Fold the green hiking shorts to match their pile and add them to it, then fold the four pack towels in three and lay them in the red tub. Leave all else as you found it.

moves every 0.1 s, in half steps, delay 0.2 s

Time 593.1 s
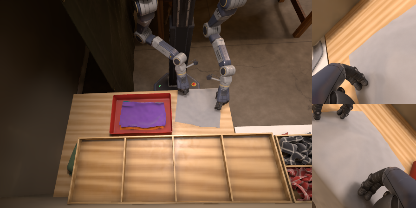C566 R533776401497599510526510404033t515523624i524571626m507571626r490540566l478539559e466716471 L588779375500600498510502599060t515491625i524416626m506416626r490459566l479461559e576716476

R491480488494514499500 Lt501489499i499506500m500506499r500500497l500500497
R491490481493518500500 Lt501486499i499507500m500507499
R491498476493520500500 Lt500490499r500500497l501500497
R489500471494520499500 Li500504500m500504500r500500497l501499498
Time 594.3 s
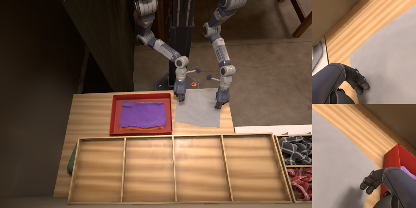C566 R528772386500600497492497400060t515509624i524584625m507584626r490540566l478539559e470718465 L588779375500600498510502599042t515483624i524426626m506426625r490459561l479460555e576716476

Li500501500l501500502
Lr500500501
Lt501498500
Li500501500m500501500r500500501
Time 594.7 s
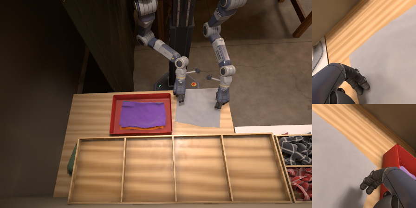C566 R528772386500600497492497400060t515509624i524584625m507584626r490540566l478539559e470718465 L588779375500600498510502599041t514483624i524427626m506427625r490459563l479461558e576716476

hold
hold
hold
R496516502500502500500
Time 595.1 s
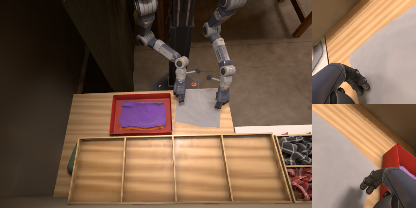C566 R528772386500600497492497400060t515509624i524584625m507584626r490540566l478539559e470718465 L588779375500600498510502599040t515483624i524428626m506428625r490459564l479461558e576716476

R494532506
R495540504500502500500
R497538501500502500500
R500522500
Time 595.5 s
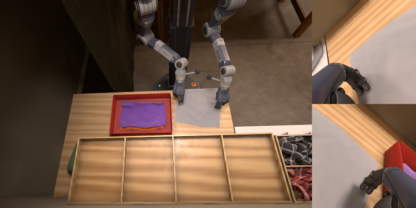C566 R527778386500600497491497400060t515509624i524584625m507584626r490540566l478539559e470718465 L588779375500600498510502599040t515483624i524428626m506428625r490459564l479461558e576716476

R499508502
hold
Rt502502501
hold
